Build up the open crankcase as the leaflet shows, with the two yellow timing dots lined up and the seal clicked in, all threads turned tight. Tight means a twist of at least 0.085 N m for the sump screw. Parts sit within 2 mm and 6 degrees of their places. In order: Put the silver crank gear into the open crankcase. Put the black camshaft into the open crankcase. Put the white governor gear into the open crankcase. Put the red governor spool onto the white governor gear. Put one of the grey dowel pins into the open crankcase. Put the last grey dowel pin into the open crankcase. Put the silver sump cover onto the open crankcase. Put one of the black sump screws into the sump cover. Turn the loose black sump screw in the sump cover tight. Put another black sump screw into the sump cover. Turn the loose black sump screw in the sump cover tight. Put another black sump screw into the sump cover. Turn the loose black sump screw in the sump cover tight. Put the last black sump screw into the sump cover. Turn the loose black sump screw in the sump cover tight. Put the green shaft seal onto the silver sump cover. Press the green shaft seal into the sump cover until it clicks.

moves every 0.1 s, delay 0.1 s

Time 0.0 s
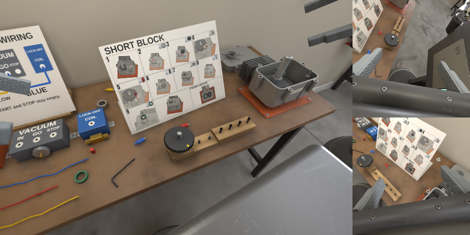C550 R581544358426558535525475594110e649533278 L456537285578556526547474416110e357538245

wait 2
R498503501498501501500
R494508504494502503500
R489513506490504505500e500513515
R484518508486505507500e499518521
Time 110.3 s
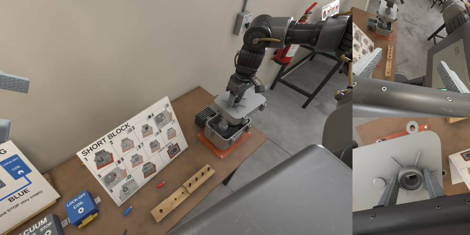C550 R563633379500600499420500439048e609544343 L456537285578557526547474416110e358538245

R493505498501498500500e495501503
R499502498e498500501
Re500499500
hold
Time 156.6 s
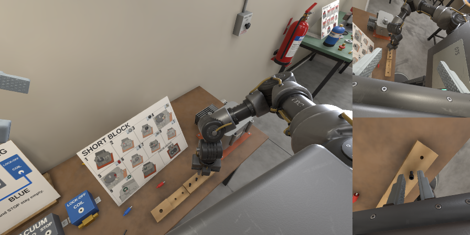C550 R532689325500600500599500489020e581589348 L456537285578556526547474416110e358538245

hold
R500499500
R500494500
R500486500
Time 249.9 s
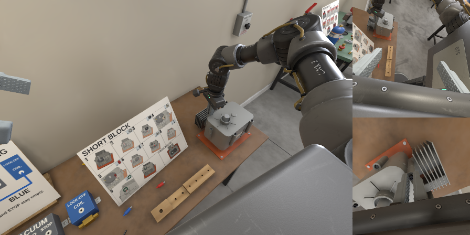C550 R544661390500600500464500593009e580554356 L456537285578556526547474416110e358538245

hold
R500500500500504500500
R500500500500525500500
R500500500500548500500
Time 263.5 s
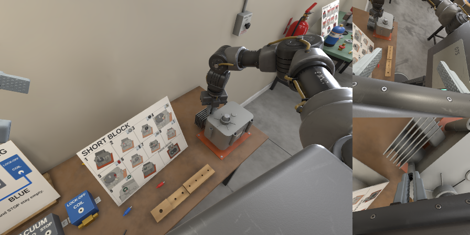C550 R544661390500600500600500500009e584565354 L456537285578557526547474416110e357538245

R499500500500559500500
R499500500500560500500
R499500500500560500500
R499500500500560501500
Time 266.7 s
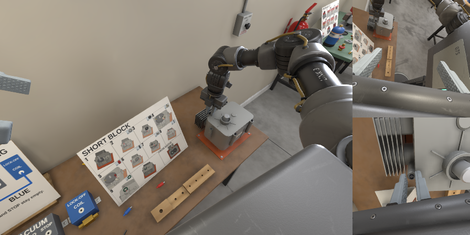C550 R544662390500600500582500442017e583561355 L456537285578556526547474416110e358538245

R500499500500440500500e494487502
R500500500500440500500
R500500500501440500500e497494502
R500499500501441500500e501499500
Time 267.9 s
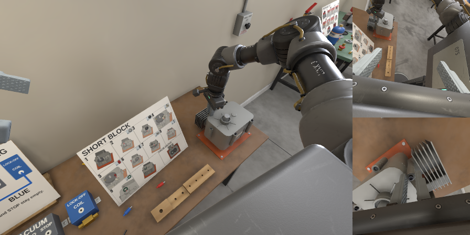C550 R544662390499600500465500594015e580555356 L456537285578556526547474416110e358538245

hold
hold
R500500501500505500500
R500500501500525500500
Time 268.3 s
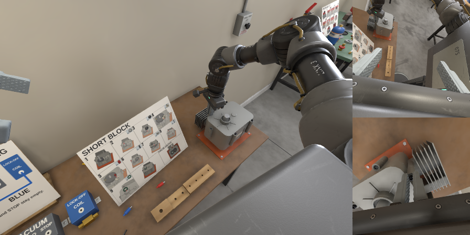C550 R544662390499600500464500593009e580555356 L456537285578556526547474416110e358538245

R500500501500547500500
R500500500500558500500
R500500500499560500500
R500500500499559500500
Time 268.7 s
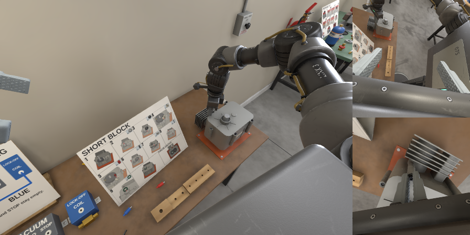C550 R544662390500600500532500595009e582558355 L456537285578557526547474416110e358538245

R500500500500560500500
R500500500500560500500
R500500499500561500500
R499500499500560500500
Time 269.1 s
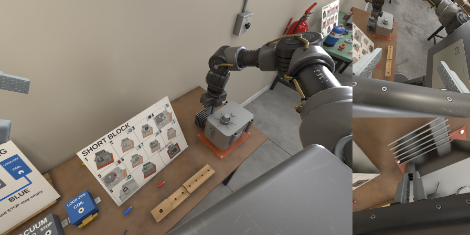C550 R544662390500600500594500533009e584563354 L456537285578557526547474416110e358538245

R499500499499559500500e500507499
R499500499499560500500
R499500499500560500500
R499500499500559500500
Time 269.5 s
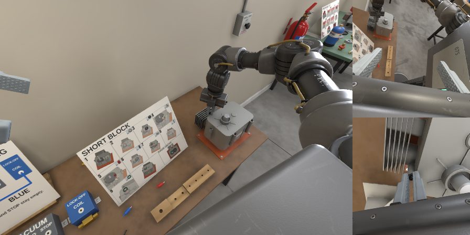C550 R545662390500600500585500447009e584567354 L456537285578557526547474416110e357538245

R498500499499560501500
R498500500499560501500
R498500500500560500500e499507499
R498500500500559500500e500500500
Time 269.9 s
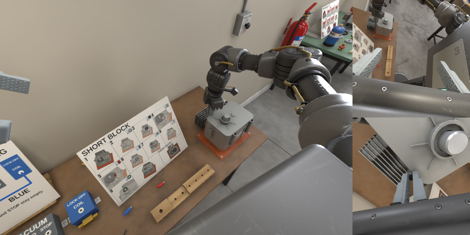C550 R545662390500600499512499401009e585571353 L456537285578557526547474416110e357538245

R498500500500560501500
R499500501499560501500e500501500
R499500500499561500500e498498501
R500500500500560500500
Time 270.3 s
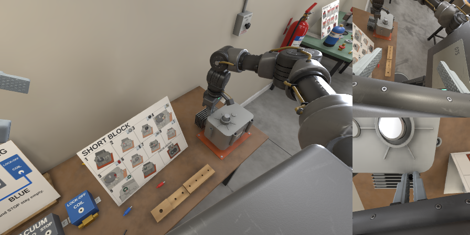C550 R544662390499600499430499428009e586572352 L456537285578557526547474416110e358538245

R500500499500561500500e501500500
R500500499499560500500
R499500499499556500510
R499500499500535501508
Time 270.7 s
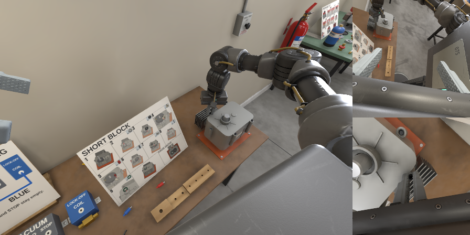C550 R544662390500600500401500510009e585572352 L456537285578557526547474416110e357538245

R499500500500513501500
R500500500
hold
hold
hold
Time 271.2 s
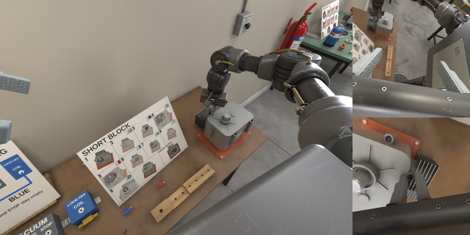C550 R544662390499600500405499531017e586574352 L456537285578556526547474416110e358538245

hold
R500500500500476500500
R500500500501451500500e499491503
R500500500501442500500
R500500500501441500500
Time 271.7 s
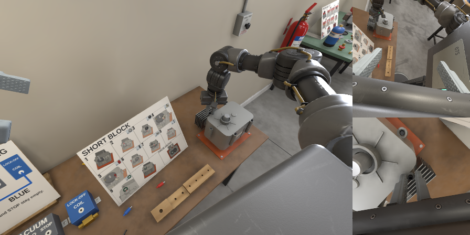C550 R544662390499600500401499485017e586572352 L456537285578557526547474416110e358538245

R500500500500442500500
R500500500500442500500
R500500501501442500500e496489504
R500500500501450500500
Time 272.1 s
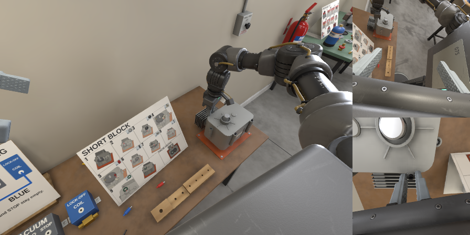C550 R544662390499600499448499415017e585569353 L456537285578557526547474416110e358538245

R500500500500490500500
R500500500499534500483
R500500500499554500500
R500500500500558500500
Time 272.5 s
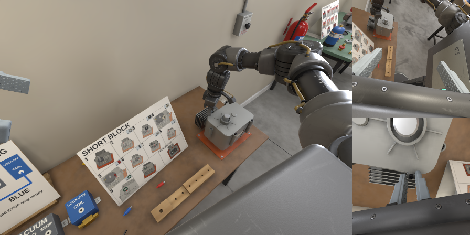C550 R544662390499600499444499417017e585567353 L456537285578556526547474416110e358538245

R500500499500558500500
R500500499500558500500e501506499
R500500499499559500500
R499500500499555500500
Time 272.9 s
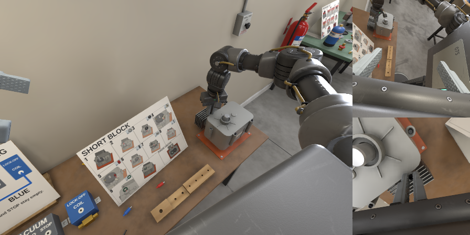C550 R544662390500600500401500489009e586571352 L456537285578557526547474416110e357538245

R499500500500534500500
R499500500500513501500
hold
hold
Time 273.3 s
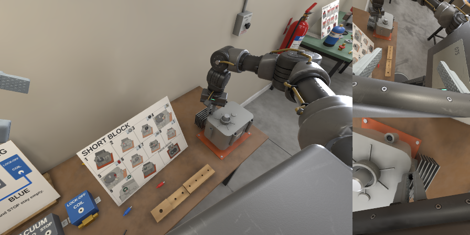C550 R544662390499600500405499530009e586573352 L456537285578557526547474416110e357538245

R499500500500500500511
hold
hold
hold
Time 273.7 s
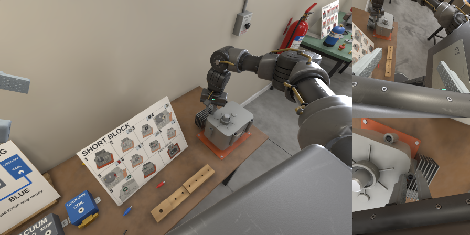C550 R544662391499600500405499531020e586573352 L456537285578557526547474416110e358538245

R500499499
R500494499
R500487499501499500533
R496480495505493500500
R490477488510485501500e519483497
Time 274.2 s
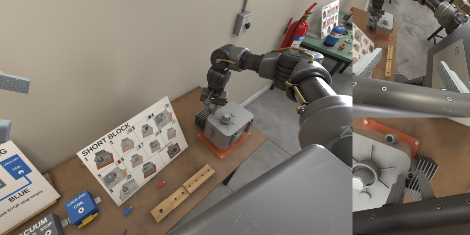C550 R544659390499600500405499530034e587572352 L456537285578557526547474416110e358538245

R482483478515474500500e521484495
R477489468518465499500e517493494
R473495461517460496500e507501497
R472500457514457494500e496504501
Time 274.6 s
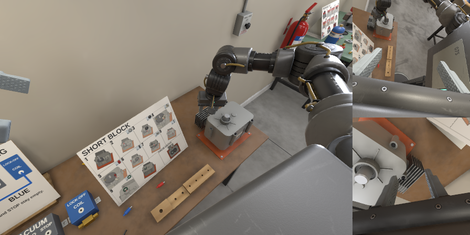C550 R537652382496598520400497493053e595567350 L456537285578556526547474416110e358538245

R470505454509455492500
R471507451505455490500e474501510
R470509450503454489500e464500512
R471509451502455490500e458496512
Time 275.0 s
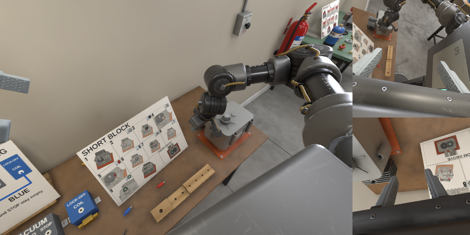C550 R525653362489595530426513434053e589568352 L456537285578557526547474416110e357538245

R472510451502456490500
R474510454503458491500e454505508
R478512461503464493500e458504506
R483512471502472495500e468506502
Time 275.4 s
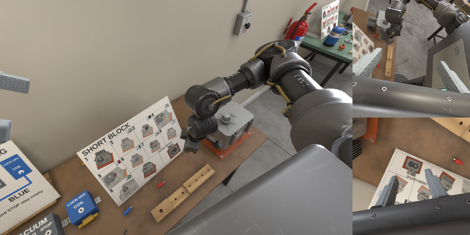C550 R513657341485595526486523404053e570569357 L456537285578557526547474416110e358538245

R490512481501483497500e482510500
R495510491500492499500
R499506497500497500500
R500502499
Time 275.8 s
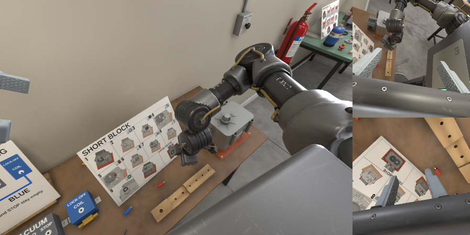C550 R507662332483596523515526405053e560572357 L456537285578556526547474416110e358538245

hold
hold
hold
B499500507
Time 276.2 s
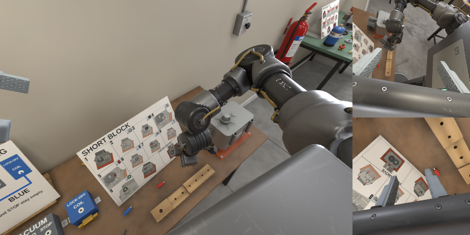C550 R507663332482596523516526405053e560573357 L456537285578557526547474416110e358538245

B497500520
B494500535
R498499498 B492500548
B490500559
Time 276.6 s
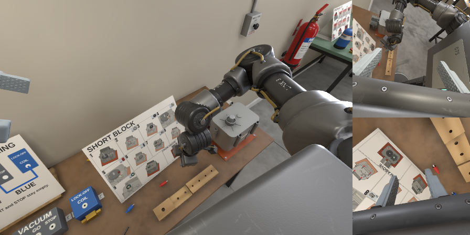C550 R507663332482596523516525405053e560573356 L456537285578557526547474416110e357538244

L498500497 B489499567
L499500498 B489499571
R500500500500499500500 B488499573
B488499572
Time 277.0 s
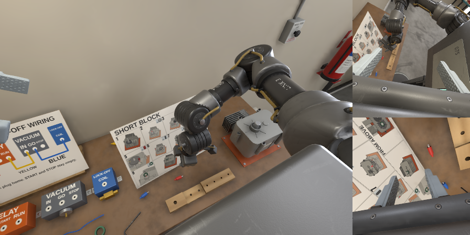C550 R507663332482596523516526405053e560573357 L456537285578556526547474416110e358538245

B489499568
B490499560
R501500500 B492499551
B494500538
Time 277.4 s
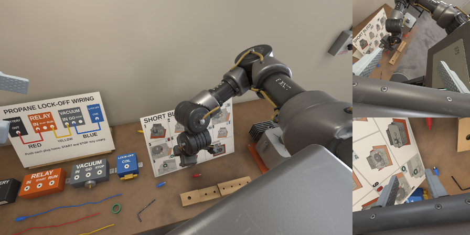C550 R507663332482596523516526405053e560573357 L456537285578556526547474416110e358538245

L502500502 B496500524
R502501502500501500500 B498500511
hold
R501500501 L501500502
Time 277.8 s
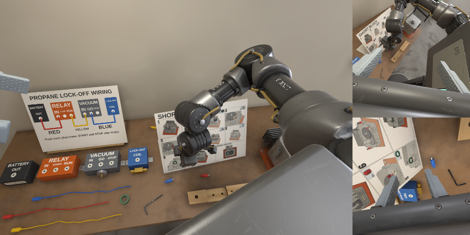C550 R507663332482596523516526405053e560573357 L456537285578556526547474416110e358538246

hold
hold
R500500499
hold
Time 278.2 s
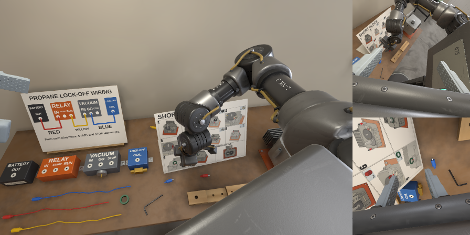C550 R507663332482596523516526405053e560573356 L456537285578557526547474416110e358538245

hold
hold
R497496498500499500500
R491493496500496500500
